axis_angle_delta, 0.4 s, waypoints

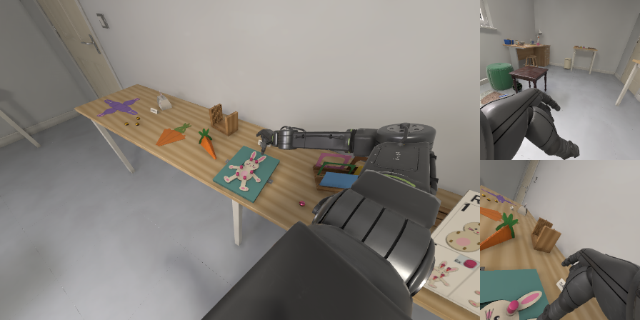R 505 -506 102, 36 5 -93, 83 -46 30, 60, tips 12 -10 103, 13 89 104, 6 36 62, -8 34 56, -18 33 50. L 380 426 20, 56 -43 -71, -61 -79 -1, 42, tips 12 -2 105, 13 -77 106, 5 -37 62, -8 -34 55, -18 -33 50. Base. Head -40 46. Camera 112 -53 608, 53 -45 -72, -64 -77 0

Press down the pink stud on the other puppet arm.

right position: -6.5 5.9 5.1; rotation: 0.94 0.12 0.33 18.4; gripper: 6.0; index: 0.0 0.0 0.0; middle: 0.0 0.1 -0.1; ring: 0.0 0.0 -0.1; little: 0.0 0.0 0.0
left position: 0.0 0.1 -0.1; gripper: 6.1; thumb: 0.0 1.3 -0.2; index: 0.0 -1.1 -0.1; middle: 0.0 0.0 -0.1; ring: 0.0 0.0 0.0; little: 0.0 0.0 0.0
base: 0.0 0.0 0.0
head: 0.1 0.0
